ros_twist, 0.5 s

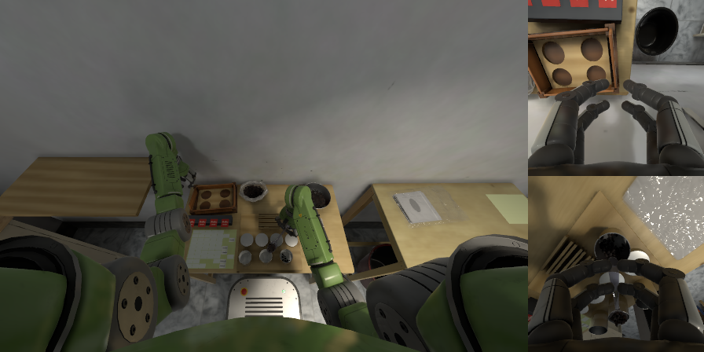R 366 -106 73, -8 3 -100, -68 -74 3, 6, tips 18 -12 131, 18 9 130, -18 9 130, -18 -11 131. L 555 365 149, 0 0 -100, 1 100 0, 19, tips 18 17 146, 18 -17 146, -18 -17 147, -18 17 146. Base. Head 0 55. Camera 105 1 848, 57 0 -82, 0 -100 0

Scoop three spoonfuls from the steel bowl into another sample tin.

right_twist: {linear: {x: -0.019, y: 0.027, z: 0.000}, angular: {x: 0.00, y: 0.01, z: 0.08}}
right_gripper: {position: 0.004}
right_thumb: {thumb_x: 0.000, thumb_y: 0.000, thumb_z: 0.000}
right_index: {index_x: 0.000, index_y: 0.000, index_z: 0.000}
right_middle: {middle_x: 0.000, middle_y: 0.000, middle_z: 0.000}
right_ring: {ring_x: 0.000, ring_y: 0.000, ring_z: 0.000}
left_twist: {linear: {x: 0.000, y: 0.000, z: 0.000}, angular: {x: 0.00, y: 0.00, z: 0.00}}
left_gripper: {position: 0.019}
left_thumb: {thumb_x: 0.000, thumb_y: 0.000, thumb_z: 0.000}
left_index: {index_x: 0.000, index_y: 0.000, index_z: 0.000}
left_middle: {middle_x: 0.000, middle_y: 0.000, middle_z: 0.000}
left_ring: {ring_x: 0.000, ring_y: 0.000, ring_z: 0.000}
cmd_vel: {linear: {x: 0.000, y: 0.000}, angular: {z: 0.000}}
head: {pan: 0.00, tilt: 0.00}
